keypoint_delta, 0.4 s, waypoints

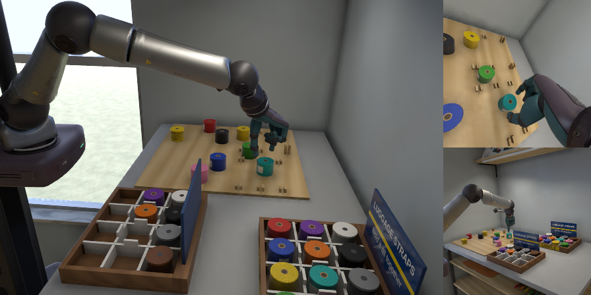R 122 373 823, -1 100 0, 76 0 65, 29, tips 15 16 124, 15 77 126, 6 44 74, -10 41 66, -21 39 59. Base. Camera 455, 1 41 91, 100 -2 0

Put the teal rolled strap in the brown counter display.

R507508505504501502497501497t500499500i500500500m500500500r500500500l500500499
